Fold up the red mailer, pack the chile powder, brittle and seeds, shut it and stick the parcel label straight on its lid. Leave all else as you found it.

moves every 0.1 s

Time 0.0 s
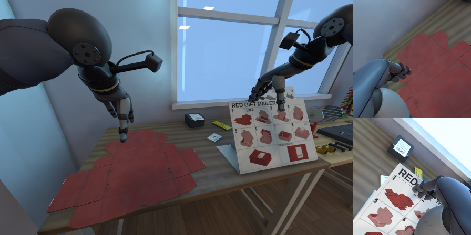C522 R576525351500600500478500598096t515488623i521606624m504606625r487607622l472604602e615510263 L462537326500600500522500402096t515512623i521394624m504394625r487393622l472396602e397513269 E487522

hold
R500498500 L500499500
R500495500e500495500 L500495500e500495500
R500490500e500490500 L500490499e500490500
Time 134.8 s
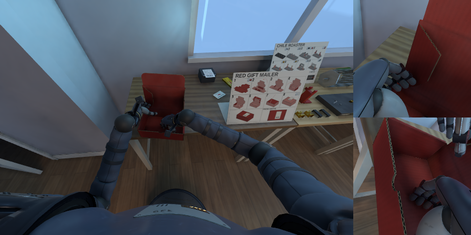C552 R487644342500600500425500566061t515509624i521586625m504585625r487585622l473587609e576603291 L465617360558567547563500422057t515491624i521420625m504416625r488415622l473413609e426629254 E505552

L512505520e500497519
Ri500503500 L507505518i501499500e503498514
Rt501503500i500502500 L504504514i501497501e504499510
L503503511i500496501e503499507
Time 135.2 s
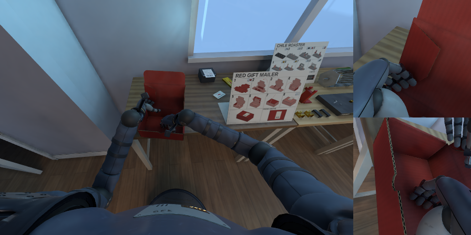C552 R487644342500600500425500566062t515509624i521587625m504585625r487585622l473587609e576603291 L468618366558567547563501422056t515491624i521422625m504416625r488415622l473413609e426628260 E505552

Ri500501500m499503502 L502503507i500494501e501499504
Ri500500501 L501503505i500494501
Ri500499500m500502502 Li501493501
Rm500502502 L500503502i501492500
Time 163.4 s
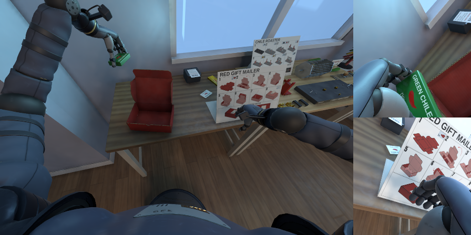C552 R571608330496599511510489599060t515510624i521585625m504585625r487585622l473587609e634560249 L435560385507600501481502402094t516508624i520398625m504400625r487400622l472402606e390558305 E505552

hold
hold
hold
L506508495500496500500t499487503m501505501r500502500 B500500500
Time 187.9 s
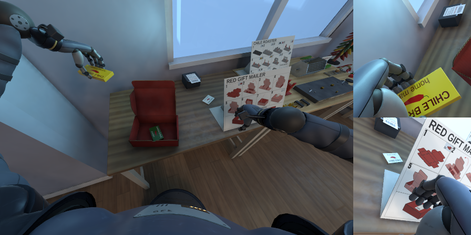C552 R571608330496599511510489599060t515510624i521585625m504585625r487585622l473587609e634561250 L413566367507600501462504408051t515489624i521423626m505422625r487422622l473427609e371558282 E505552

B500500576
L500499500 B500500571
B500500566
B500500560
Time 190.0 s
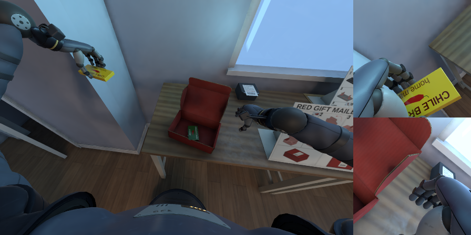C552 R572608330496599511510489599060t515510624i521585625m504585625r487585622l473587609e633566248 L413565367506600501462503408051t515489624i521423626m505422625r487422622l473427609e371558283 E505552

Re495522497
Re494523497
Re492527497
Re489530497
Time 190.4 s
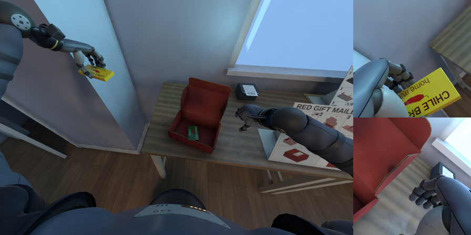C552 R572608330496599511510489599060t515510624i521585625m504585625r487585622l473587609e631576247 L413565367507600501462504408051t515489624i521423626m505422625r487422622l473427609e371558283 E505552

R500500500e486533498
Re483535499
Re480537499
Re476538500
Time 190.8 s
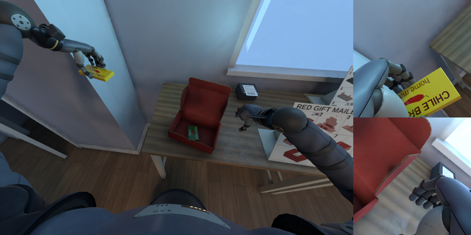C552 R572608330496599511510489599060t515510624i521585625m504585625r487585622l473587609e624591246 L413566367506600501462503408051t515489624i521423626m505422625r487422622l473427609e371558283 E505552

Re472539501
Re468539502
Re464537503 Lt501484499r501502499
Re462534505
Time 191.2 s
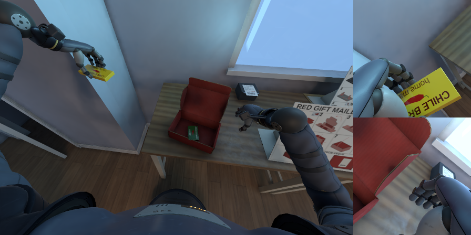C552 R572608330496599511511489599060t515510624i521585625m504585625r487585622l473587609e610608246 L413565367506600501462504408051t515489624i521423626m505422625r487422622l473427609e371558283 E505552

Re459531506
Re457529507
Re455525509
Re454521510
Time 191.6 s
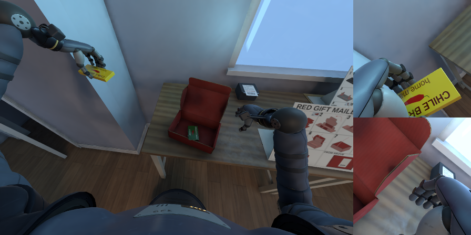C552 R572608330496599511511489599060t515510624i521585625m504585625r487585622l473587609e592620249 L413565367506600501462503408051t516489625i521423626m505422625r488422621l473427609e371558283 E505552

Re460515509
hold
hold
hold
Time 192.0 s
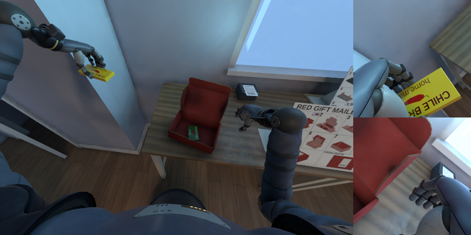C552 R572608330496599511511489599060t515510624i521585625m504585625r487585622l473587609e582624251 L413566367507600501462504408051t516489625i521423626m505422625r488422621l473427609e371558283 E505552

R511503507500506500500t500495500i500504500m500504500r500504500l500504499 L511506496
R522507515499512500500t500487500i500512500m500512500r500512500l500511497 L523514492501501500500
R535511523499519499500t500480499i500520499m500520500r500516500l499516494 L535522489
R545514529499524499500t501482499i500517499m500518500r500517500l499513494 L544527486501501499500
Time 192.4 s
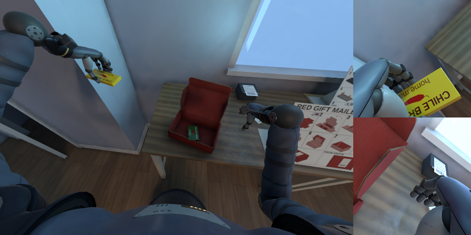C552 R580610336498599510527490596083t515498625i521596625m504596626r487596622l472597606e583623254 L422571365506600502461504408051t516489625i521423626m505422625r488422621l473427609e371560282 E505552

R551516533499528499500l500508496 L549530484501502499500
R553516535499530499500l500503498 L551532483502502499500
R553516536499530499500t500499500 L552532483502502499500
R553516536499530499500 L551532483501502499500
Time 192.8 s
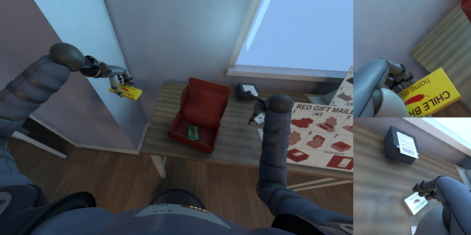C552 R603618350503600507564493577096t516488623i521606624m504606625r487606622l472604602e582619264 L444585357508600504459507409051t516489625i521423626m505422625r488422621l473427609e373566283 E505552

R554518535499529499500 L551532483501502499500
R552519532499527498500l500499501 L552532483501502499500
R545521525499522498500 L552532482502502499500
R536522516500515499500l500500501 L551532482502502499500e527524518
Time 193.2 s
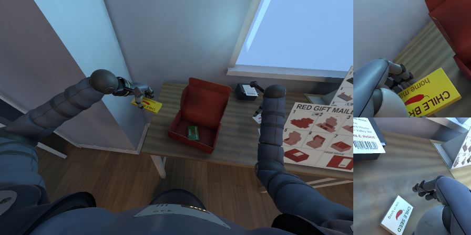C552 R624626363506600503588494547096t515488623i521606624m504607625r487606622l472604602e583611277 L466599350509599506456510411051t516489625i521423626m505422625r488422621l473427609e382577290 E505552

R525520507501508499500 L551531483
R516516501 L553529484
R508510499 L555526485498499500500
Rl500502499 L557522488496497500500
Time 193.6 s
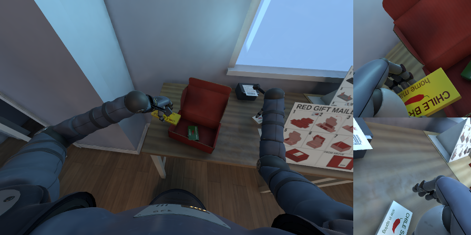C552 R632633365506600503591493541096t515488623i521606624m504607625r487606622l472603603e584609279 L489611343510599506456509411051t516489625i521423626m505422625r488422621l473427609e398589299 E505552

L559518490495495501500
L558514492494493501500
L551510493494494501500e556508516
L541508494495495501500e545503511
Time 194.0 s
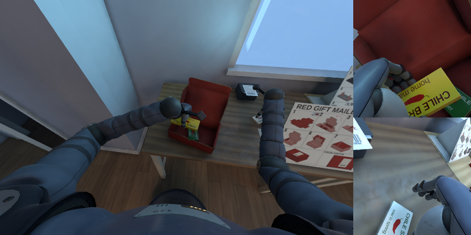C552 R632633365507600503591493541096t515488623i521606624m504607625r487606622l472604602e584609278 L513618339508600498464501407051t516489625i521423626m505422625r488422621l473427609e423596307 E505552

L529506497496496501500e533501507
L520504498
L510502498499499500500
hold
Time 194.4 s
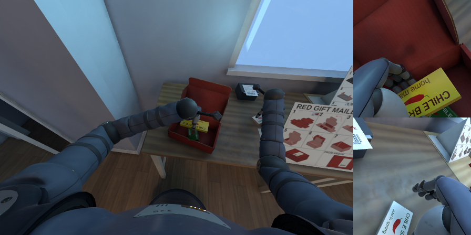C552 R632633365507600503591493541096t515488623i521606624m504607625r487606622l472605602e584609278 L522620338507600494468497405051t516489625i521423626m505422625r488422621l473427609e434596309 E505552

hold
hold
Lt501484498m499505499r499501500
hold
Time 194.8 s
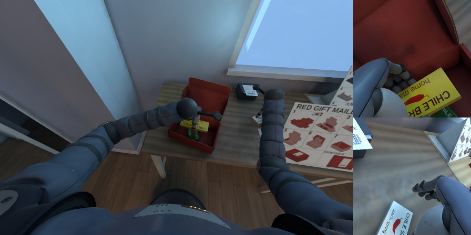C552 R632633365507600503591493541096t515488623i521606624m504607625r487606622l472605602e584609279 L522620338507600494468497405051t516489625i521423626m504422625r488422621l473427609e434596309 E505552

R500500501
hold
hold
hold
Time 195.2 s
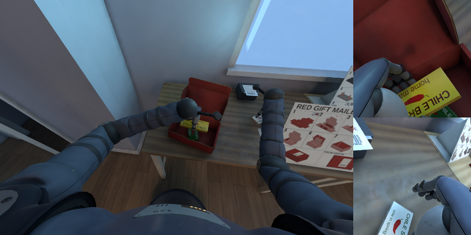C552 R632633365507600503591493541096t515488623i521606624m504607625r487606622l472605602e584609279 L522620338507600494468497405051t516489624i521423626m504422625r487422621l473427609e434596309 E505552

L500510500
L500521500
L500529500
L500531500
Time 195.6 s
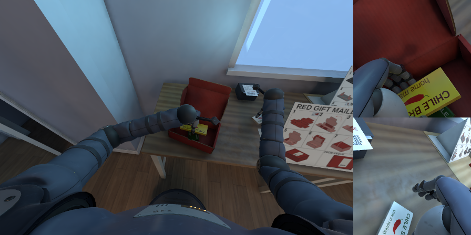C552 R632633365507600503591493541096t515488623i521606624m504607625r487606622l472605602e584609279 L523630338507600494468496405051t516489624i521423626m504422625r487422621l473427609e433599306 E505552

L500527500
L500520500
L500514500
L499510499
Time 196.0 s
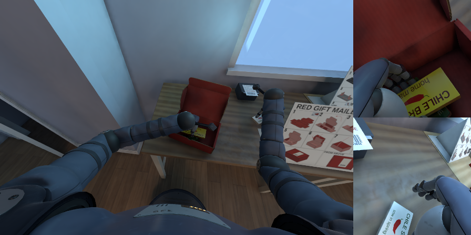C552 R632633365507600503591493541096t515488623i521606624m504607625r487606622l472605602e584609279 L522638338507600494468496405051t516489624i521423626m504422625r487422621l473427609e432603303 E505552

L500504500
L500501500
hold
Lt499484498m501505499
Lt499488499i500507499m501504500
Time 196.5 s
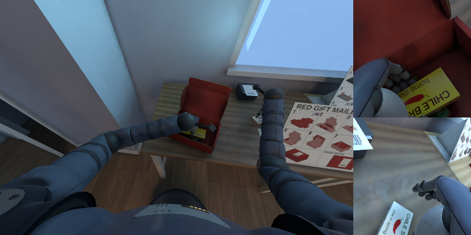C552 R632633365507600503591493541096t515488623i521606624m504607625r487606622l472605602e584609279 L522639338507600494468497405051t516489624i521423626m504422625r487422621l473427609e432604302 E505552

Lt500496500i500502500m500501500
Lt501501500i500499500m499499500r500499500l500499500
Lt501502500i500498500m499498500r500498500l500497500
Lt500503500i500497500m500497500r500496500l500496500
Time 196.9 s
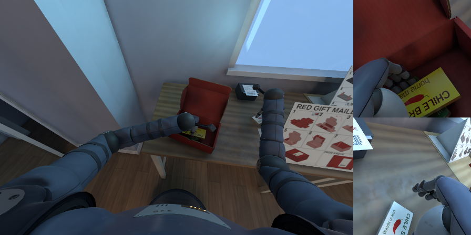C552 R632633365507600503591493541096t515488623i521606624m504607625r487606622l472605602e584609279 L522639338507600494468497405054t516491625i521421626m503421625r487421621l473426609e432604302 E505552

Lt500504500i500496500m500496500r500495500l500495500
Lt500506500i500491500m500492500r500491500l500485500
Lt499503500m500493500
hold
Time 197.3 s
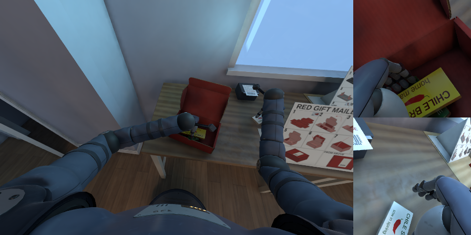C552 R632633365507600503591493541096t515488623i521606624m504607625r487606622l472605602e584609279 L522639338507600494468497405067t516496625i521413626m503414625r487413621l473411609e432604303 E505552

hold
Lt500499500
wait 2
L500492500t500492500i500507500m501508500r500509500l500508500e500495504
L500483500t500488500i500511500m501512500r500513500l500511500e501492507
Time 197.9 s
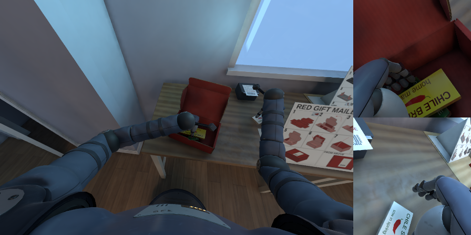C552 R632633365507600503591493541096t515488623i521606624m504607625r487606622l472605602e584609279 L522637338507600494468497405061t515492625i521415626m504416625r487416621l473415610e432603303 E505552

L500472500t500489500i500511500m500512500r500512500l499511500e502490509
L498467497t500490500i500511500m500512500r500512500l499511500e502489510
L492469485504502501500t500490500i500512500m500512500r500512500l500512500
L484478472508505502500t500490500i500513500m500511500r500511500l500511500
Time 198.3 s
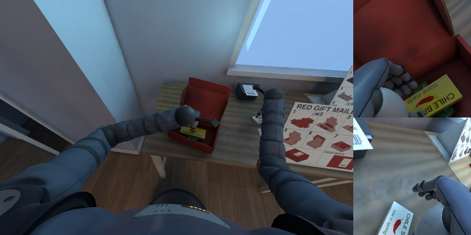C552 R632633365507600503591493541096t515488623i521606624m504607625r487606622l472605602e584609279 L520624334506600498466500406032t515478625i521430626m504432626r487432621l472429609e431599306 E505552

L480492463510506502500t500490500i500507500m500506500r500505500l500505500
L479506462510506502500t500496500i500505500m500503500r500503500l500503500
L486519475506504502500t500496500
R500500500 L494527489502502501500t500497499i500504499m500502499e488507489
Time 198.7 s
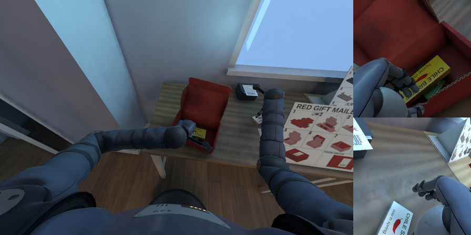C552 R632633365507600503591493541096t515488623i521606624m504607625r487606622l472605602e585609279 L513628322504599509459510409020t515472625i521436626m504436625r487436621l473434609e423602302 E505552

L499526498t500498500i500501500m500501500
L500520500
L500511500i500499500
hold
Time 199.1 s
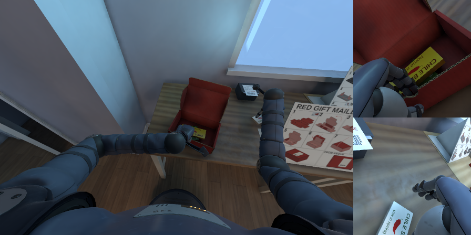C552 R632633365507600503591493541096t515488623i521606624m504607625r487606622l472605602e584609279 L513635322504599509459510409018t515470625i521437626m504437625r487436621l473434609e421604299 E505552

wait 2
Lt500494500i500505500m500505500r500505500l500505500
hold
Lt500494500i500505500m500506500l500505500
Lt500494500i500505500m500506500r500505500l500505500
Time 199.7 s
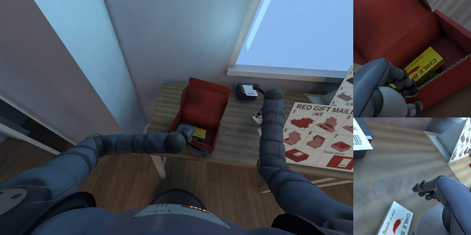C552 R632633365507600503591493541096t515488623i521606624m504607625r487606622l472605602e584609279 L513635322504599509459510409008t515465625i521442625m504442626r487441621l473439609e421604299 E505552

Lt500495500i500505500m500506500r500505500l500505500
Lt500498500i500505500m500506500r500505500l500505500
Lt500497499m500501500r500506500l500507500
Lt501485495i499506498m500503498r500506500l500506500
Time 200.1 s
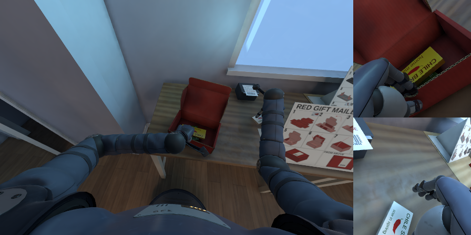C552 R632633365507600503591493541096t515488623i521606624m504607625r487606622l472605602e584609279 L513635322504599509459510409001t515463625i521447626m504447626r487446622l472445609e421604299 E505552

Lt503473488i499512494m500506496
Lt504465482i499516492m501509495r502506498l501503499
Lr502507497l501503499
Ll501503499
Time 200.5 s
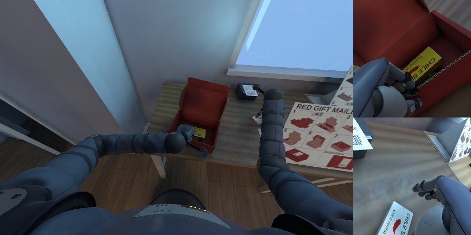C552 R632633365507600503591493541096t515488623i521606624m504607625r487606622l472605602e584609279 L513635322504599509459510410000t518461625i527449625m505449625r488449622l473448609e421604299 E505552

Lr501505497
Li492515493
Li492515492
R500505499499500501500 L500500500500497500500
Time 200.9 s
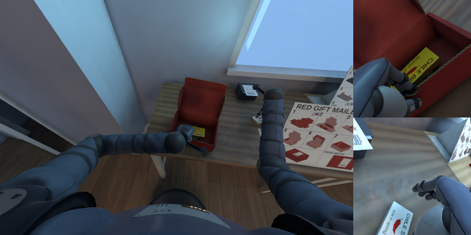C552 R632633365506600503591493541096t515488623i521606624m504607625r487606622l472605602e584609279 L513635321504599509459510409000t517459624i520447625m505448625r488449621l473450609e421604299 E505552

R500514498498499503500 L501500501500493500500
R500521498498499504500 L503499501501491500500
R501523499 L503499500501490500500
R500519500 L503499500500489500500
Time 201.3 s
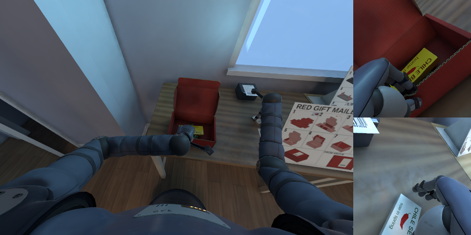C552 R632641365502600501591498542096t515488623i521606624m504607625r487606622l472605602e584610278 L514635322503599510469511405000t517459624i521447625m505448625r488450621l473450609e425606298 E505552

R500514500 L503499501500489500500t502469484r500504498
R499509499 L503500501500489500500
L503500501500490500500
R500500500 L502499500500492500500
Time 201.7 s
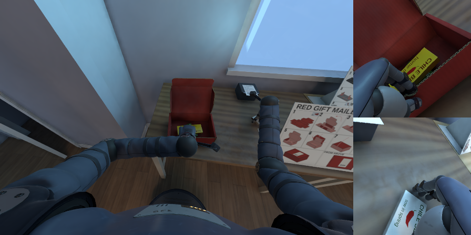C552 R632645364503600501591497542096t515488623i521606624m504607625r487606622l472605602e583611277 L515635322501599510486510402000t517459624i521447625m505448625r487450621l473450609e431609297 E505552

hold
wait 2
Lt501469484l501501499
Rt500503501i500496501m500496500r500496500l500497502 Lt500476489i499514494m500506497r501503499l501501500
Rt500504501i500495501m500495500 Lt500492497i500505498m500502499r500501500
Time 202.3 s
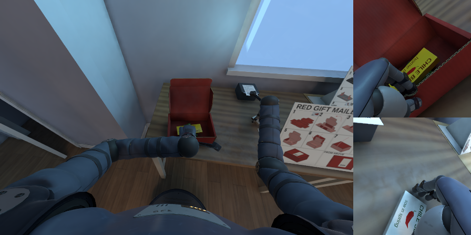C552 R632645365503600501591497542096t515489623i521604625m504605625r487604622l472603603e583611278 L515635322501599510488510401000t516459624i520447625m505448625r487450621l473450609e433609297 E505552

Rt500504501i500495501l500497502 Lt500501500i500499500m500499500r500499500l500499500
Rt500505501i500494500m500495500r500496499l500496502 Lt500502500i500498500m500498500r500498500l500498500
Rt500506500i500495500m500495500 Lt500503500i500497500m500497500r500496500
Ri500495500m500495500r500496500l500497502 Lt500503500i500496500m500496500r500495500l499495500
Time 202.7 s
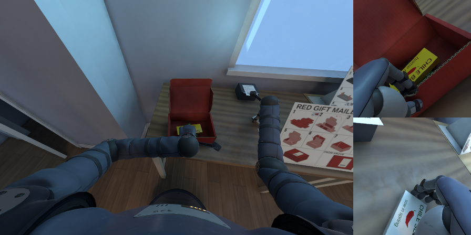C552 R632645365503600501591497542087t515496625i521596625m504598625r487599621l472599605e584611278 L515635322501599510488510401003t517463624i521444625m505445625r487447622l473449609e433609297 E505552

Rt500504500i500495500m500495500r500495500 Lt499512500i500488500m500487500r500484500l499484501
Rt500505500i500495500m500495500r500494500l500498501 Lt499510500i500490500r500486500l499486500
Rt500501500i501500500m500495500l500495502 Lt499508500r500490500
Ri500501500m500495500r500495500l500495502 L500500500m499497500l500493499
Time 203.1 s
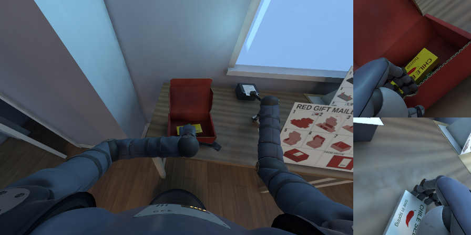C552 R632645365503600501591497542083t516496624i521594625m504594625r487594621l473594608e584611278 L515635322501599510488510401024t516473624i521433625m505433625r487433622l472434609e433609297 E505552

Rt500505501i500497501m500499500r500494500l500495502 Lm499499500
Rt500512502i500493501m500499500r500499500
Rt500519502i500491501m500498500r500499500
Rt499519501m500497500r500498500
Ri499492500
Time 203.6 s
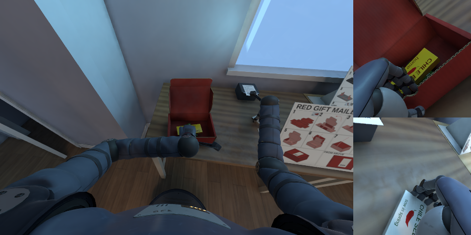C552 R632645365502600501591497542080t516499625i521593626m504593625r487593621l473590609e584611278 L515635322501599510488510401025t515474624i521433625m504433625r487433622l472430609e433609297 E505552

Ri499491500
Rt499516501m500496500
hold
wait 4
R498494500 L500491500502500500500e501496505
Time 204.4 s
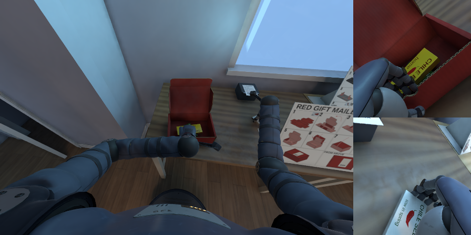C552 R632645365502600501591497542080t515499624i521593625m504593625r487593621l473590609e584610278 L515635322501599510488510401025t515474624i521433625m504433625r487433622l472430609e433609297 E505552

R496486500 L499480500505500499500e501493508
R491477499500498500500 L494469501509501499500e497490510
R484471496500496500500 L485463504511503499500e486487510
R472472490501491500500 L467470512510507498500e457483505
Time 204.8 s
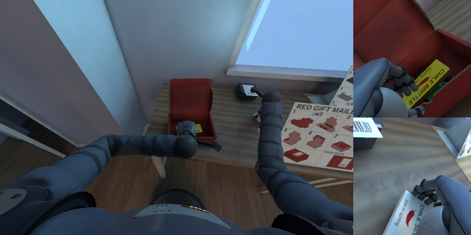C552 R629638364502600501590497543080t515499624i521593625m504593625r487593621l473590609e583611277 L513625323503598520487520403025t515474624i521433625m504433625r487433622l472430609e430605301 E505552

R460477484501485500500 L451483520509511498500e429478495
R452483479501481500500 L443491524508512498500e415471484
R450487477501480501500 L443491526507512498500e416464475
R451491477501480501500 L445489527505510498500e425459470
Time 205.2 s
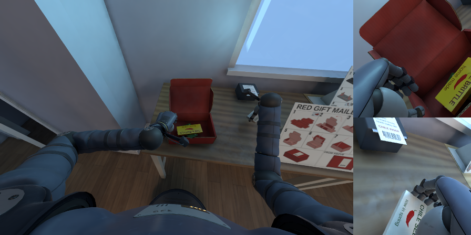C552 R610628356502600504576496565080t515499624i521593625m504593625r487593621l473590609e580619267 L491617334510594532471534410025t515474624i521433625m504433625r487433622l472430609e398593295 E505552

R452491477501480501500 L447488527504508499500e437456468
R451491477501480501500 L448485528502505499500e450456469
R451491477501480501500 L449483530e462459472
R451491477501480501500 L454484529500501499500
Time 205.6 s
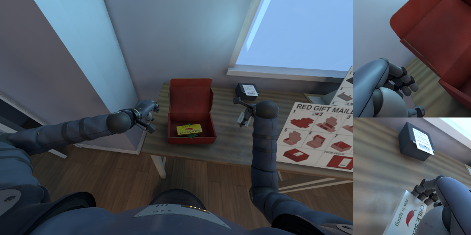C552 R588624346500600506554494584080t515499624i521593625m504593625r487593621l473590609e576624257 L468611346514593534465537414025t515474624i521433625m504433625r487433622l472430609e376575283 E505552

R451490478502479501500 L459486526500501500500
R451491478502479501500e498505484 L468489521500501500500
R451491478501480501500 L477492515
R450492481500480500500 L488495508
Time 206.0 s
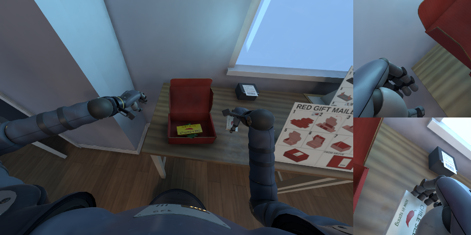C552 R567620337498600509526492596080t515499624i521593625m504593625r487593621l473590609e574627250 L454606356515593534463537415025t515474624i521433625m504433625r487433622l472430609e369565276 E505552

R448493486500481500500e500500500
R447497496499482500500e503497510
R447501505498484499500e497495520
R447503512497486499500e497492529
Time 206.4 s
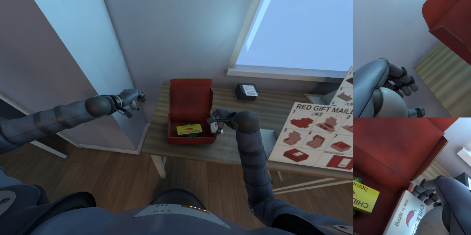C552 R545619334497600507500493600080t515499624i521593625m504593625r487593621l473590609e573626254 L453605356515593534463537415025t515474624i521433625m504433625r487433622l472430609e369565275 E505552

R448503514497487498500e500489533
R454503513498489498500e500488531
R460503512498491499500e499488527
R470503509499493500500e500489522
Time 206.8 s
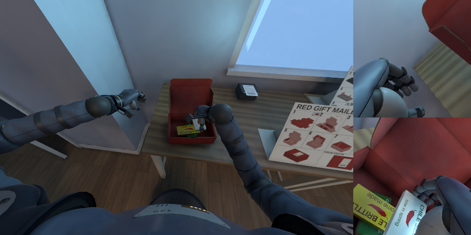C552 R525620340500600503483497599080t515499624i521593625m504593625r487593621l473590609e573621267 L453605356515593534464537415025t515474624i521433625m504433625r487433622l472430609e369565275 E505552

R479502506499495500500e499493514
R489501503500497500500
hold
hold
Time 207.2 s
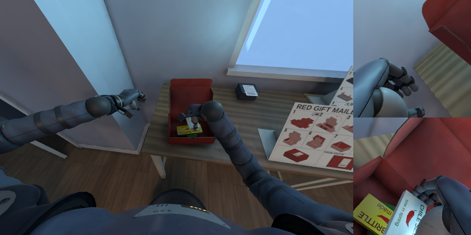C552 R519621341500600502478498598080t515499624i521593625m504593625r487593621l473590609e572619271 L453605356515593534464537415025t515474624i521433625m504433625r487433622l472430609e369565275 E505552

hold
hold
R501509501
R501518501
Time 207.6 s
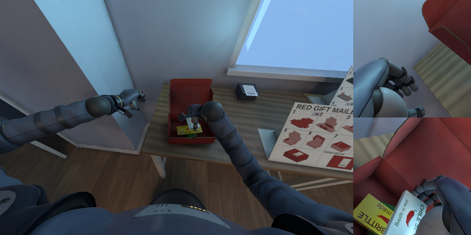C552 R519622342500600503478497598080t515499624i521593625m504593625r487593621l473590609e573619270 L453605356515593534464537415025t515474624i521433625m504433625r487433622l472430609e369565275 E505552

R500523500
R500524500
R500522500
R500516500
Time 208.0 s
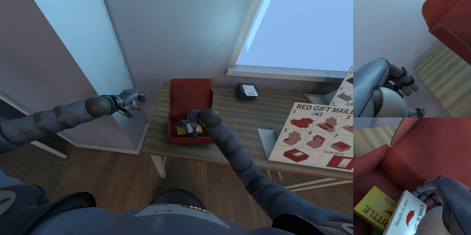C552 R519632342500600502478498598080t515499624i521593625m504593625r487593621l473590609e574621265 L453605356515593534464537415025t515474624i521433625m504433625r487433622l472430609e369565275 E505552

R500512500
R500508500
R500504500
Rt499515501i500491501r501497501
